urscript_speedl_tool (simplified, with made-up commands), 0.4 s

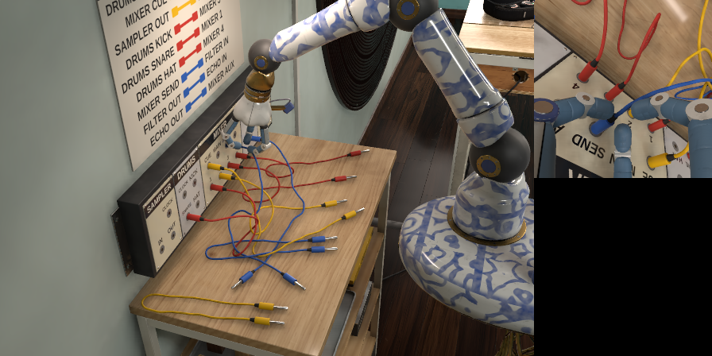R -91 736 1228, -25 96 9, -17 5 -98, 20, tips 0 -19 133, 15 9 133, -16 9 132. Base. Camera 896, -3 56 83, 100 5 0

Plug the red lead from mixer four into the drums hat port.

speedl(in_tool([0.130, -0.038, -0.087, 0.11, 0.08, 0.48]), a=5)
rq_move(219)
set_thumb([0.000, 0.003, 0.000])
set_index([-0.005, -0.003, -0.001])
set_middle([0.004, -0.001, -0.001])
set_base([0.000, 0.000, 0.000])
